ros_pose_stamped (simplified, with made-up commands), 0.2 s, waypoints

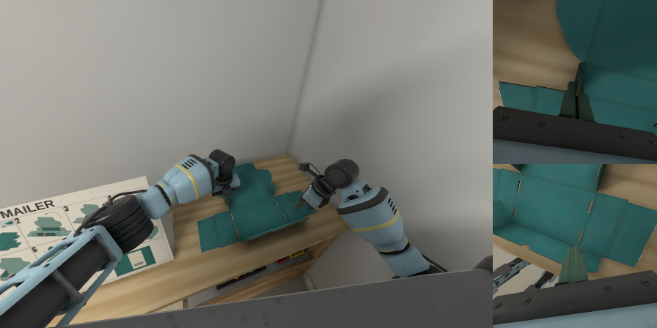R 444 -227 98, 13 37 -92, 69 -70 -19, 0. L 540 27 33, -7 -1 -100, 23 -97 -1, 2. Base. Head -6 43. Camera 134 -9 617, 73 -8 -68, -11 -99 0
right_pose: {position: {x: 0.4440, y: -0.2270, z: 0.0977}, orientation: {x: -0.912, y: -0.357, z: -0.130, w: 0.153}}
right_gripper: {position: 0.0000}
left_pose: {position: {x: 0.5398, y: 0.0275, z: 0.0335}, orientation: {x: 0.993, y: 0.114, z: -0.036, w: 0.001}}
left_gripper: {position: 0.0021}
base: {forward: 0.0000, left: 0.0000, turn_left: 0.000}
head: {pan: -0.109, tilt: 0.751}

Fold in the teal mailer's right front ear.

right_pose: {position: {x: 0.4050, y: -0.2519, z: 0.0897}, orientation: {x: -0.958, y: -0.213, z: -0.126, w: 0.147}}
left_pose: {position: {x: 0.5393, y: 0.0273, z: 0.0316}, orientation: {x: 0.993, y: 0.114, z: -0.036, w: 0.000}}
left_gripper: {position: 0.0000}
base: {forward: 0.0001, left: 0.0000, turn_left: 0.000}
